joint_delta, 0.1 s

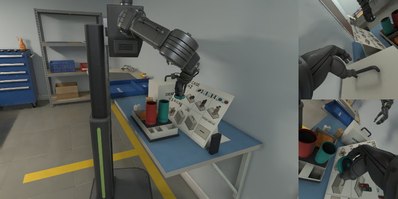R joints 62 65 -96 126 81 -40 -36, 330 -134 1027, 2 0 -100, -1 100 0, 51, tips 13 7 105, 18 70 105, 3 72 105, -11 66 102, -23 66 92. L joints 72 98 -94 118 -52 36 114, 382 329 1122, 11 -17 -98, -53 82 -20, 27, tips 13 -19 104, 20 -59 106, 5 -59 105, -8 -34 55, -18 -33 50. Torso joints 921. Base. Camera 49 -1043 1357, 12 93 -36, 99 -12 3

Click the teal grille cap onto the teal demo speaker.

R496496495527477495506485t502542487i499474495m501485497r501495499l500501500 L500500500500501500499501t500500500i500500500m500500500r500500500l500500499 B500500500
